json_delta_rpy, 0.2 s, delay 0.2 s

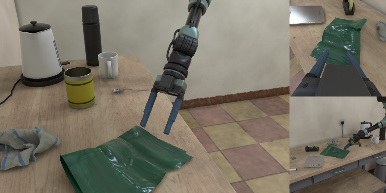R 374 231 64, 31 64 -71, 90 -43 1, 60. Camera 348 889 490, 7 -89 -46, -100 -8 -1

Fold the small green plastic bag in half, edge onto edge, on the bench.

{"arm": {"position": {"x": -7.6, "y": 0.7, "z": -13.4}, "rotation": {"roll": 0.0, "pitch": -0.1, "yaw": 4.1}}}
